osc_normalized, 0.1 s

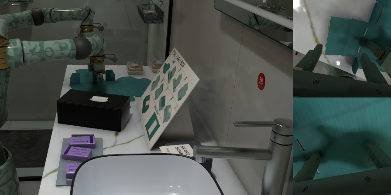R 583 14 15, 0 0 -100, -10 -100 0, 94. L 588 173 125, 1 -9 -100, -1 -100 9, 80. Base. Camera -17 -1657 658, 43 82 -37, 89 -45 5

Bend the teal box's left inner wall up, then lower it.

[-0.002, 0.030, 0.001, 0.000, 0.000, 0.000, -0.74, 0.000, 0.000, 0.000, 0.000, 0.000, 0.000, -0.45, 0.000, 0.000, 0.000]
